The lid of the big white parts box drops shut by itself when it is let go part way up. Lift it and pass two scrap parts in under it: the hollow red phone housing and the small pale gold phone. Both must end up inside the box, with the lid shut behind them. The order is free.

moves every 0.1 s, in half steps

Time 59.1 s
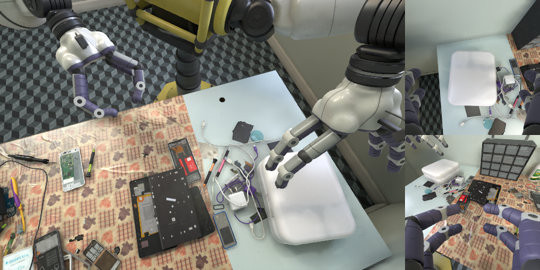C565 R442638337553557438424500435055t529459718i529540719m471541719r471459718e299629442 L581627287507587450401500486202t530644715i529356717m471356717r471644717e667581398

hold
hold
hold
hold
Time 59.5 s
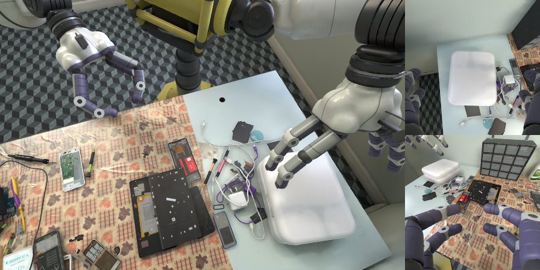C565 R442638337553557438424500435055t529459718i529540719m471541719r471459718e299629442 L581627287507587451401500486202t530644715i529356717m471356717r471644717e667581397

hold
hold
hold
hold
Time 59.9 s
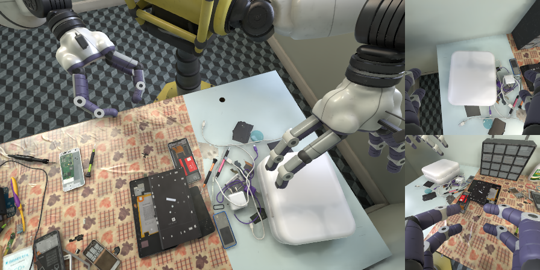C565 R442638337553557438424500435055t529459718i529540719m471541719r471459718e299629442 L581627287507587451401500486202t530644715i529356717m471356717r471644717e667581397

done
